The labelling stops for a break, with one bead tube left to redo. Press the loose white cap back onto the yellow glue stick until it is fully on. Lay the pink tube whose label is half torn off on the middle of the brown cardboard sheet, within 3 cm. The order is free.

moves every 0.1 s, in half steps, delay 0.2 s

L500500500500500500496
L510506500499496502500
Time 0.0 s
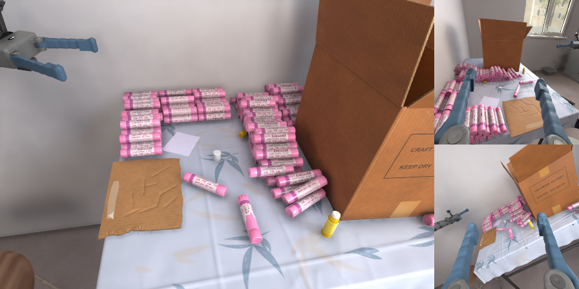C539 R566549253487507599593536509124e522543122 L429551393599507489488511401124e333525326

L526518500496490505489
L548536497494482511500
L571552497491476515492
L588564498490468520500
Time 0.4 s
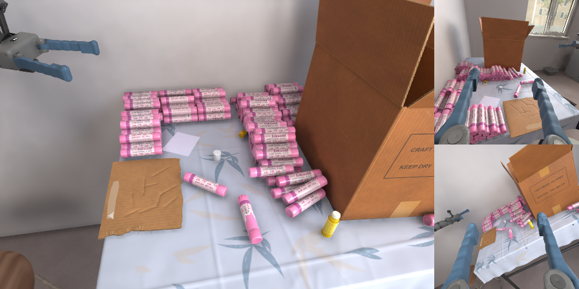C539 R566549253487507599593536509124e522543123 L430552393599508490490510401113e333526325

L599574496488464521492
L606578497487460523500
L611582495487458523492
L608578495487460523500
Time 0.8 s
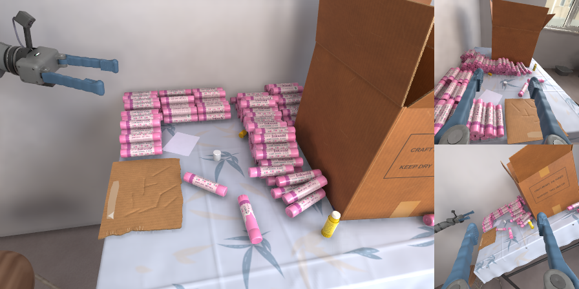C539 R566549253487507599593536509124e522543123 L445563392598518506505504400097e333529323

L601572495488462521500
L591566495490464520492
L578558495491468518500
L565550498493472515500
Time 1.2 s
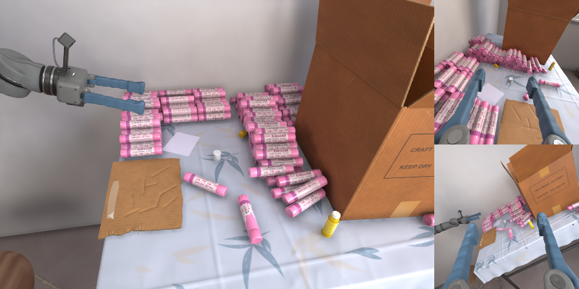C539 R566549253487507599593536509124e522543123 L462575392592531524526498403084e337529328

L553546501493474515500e563452572
L552550502493474515492e570476560
L567562502490470520500e586510549
L585574498487466523492e608540541
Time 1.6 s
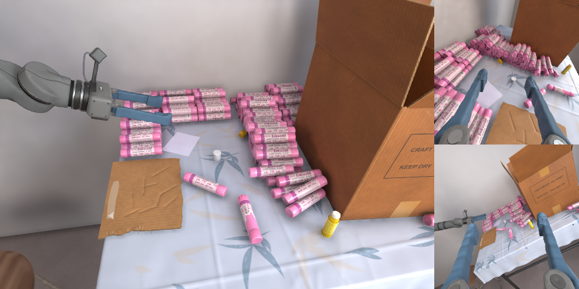C539 R566549253487507599593536509124e522543123 L473583391585538536540497408076e346522340

L599584494486462527500e628564531
L604586487486462527493e641574521
L602582486486462527500e646578508
L595574488487466523496
